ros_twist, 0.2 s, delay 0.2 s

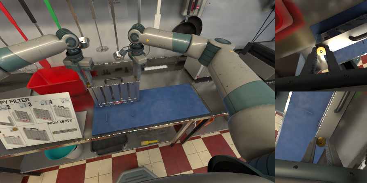R 649 -117 241, 0 0 -100, 96 28 0, 27. L 653 177 241, 0 -1 -100, -27 -96 1, 25. Base. Head -12 49. Camera 134 -15 705, 64 -13 -76, -20 -98 0

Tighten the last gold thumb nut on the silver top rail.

right_twist: {linear: {x: 0.003, y: 0.000, z: 0.004}, angular: {x: 0.00, y: 0.00, z: -1.95}}
right_gripper: {position: 0.000}
left_twist: {linear: {x: -0.001, y: -0.001, z: 0.005}, angular: {x: 0.00, y: 0.00, z: -1.96}}
left_gripper: {position: 0.000}
cmd_vel: {linear: {x: 0.000, y: 0.000}, angular: {z: 0.00}}
head: {pan: 0.00, tilt: 0.00}
